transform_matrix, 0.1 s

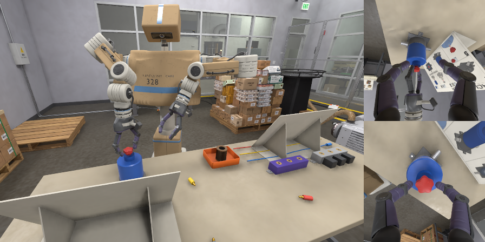R 460 -99 178, 0 0 -100, 86 -51 0, 49, tips 0 -33 146, 0 32 146. L 386 48 221, 39 -43 -82, 74 68 0, 63, tips 0 40 146, 0 -40 147. Base. Camera 1030 152 540, -93 -5 -37, -5 100 0
right matrix: 0.510 0.860 0.003 0.460 0.860 -0.510 -0.001 -0.099 0.000 0.003 -1.000 0.178; gripper: 0.049; thumb: 0.000 -0.033 0.146; index: 0.000 0.032 0.146
left matrix: -0.553 0.738 0.387 0.386 0.603 0.675 -0.425 0.048 -0.575 -0.002 -0.818 0.221; gripper: 0.063; thumb: 0.000 0.040 0.146; index: 0.000 -0.040 0.147
base: 0.000 0.000 0.000

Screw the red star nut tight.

right matrix: 0.514 0.858 0.002 0.460 0.858 -0.514 0.000 -0.099 0.001 0.002 -1.000 0.178; gripper: 0.044; thumb: 0.000 -0.029 0.146; index: 0.000 0.027 0.146
left matrix: -0.553 0.738 0.388 0.386 0.602 0.675 -0.425 0.048 -0.575 -0.002 -0.818 0.221
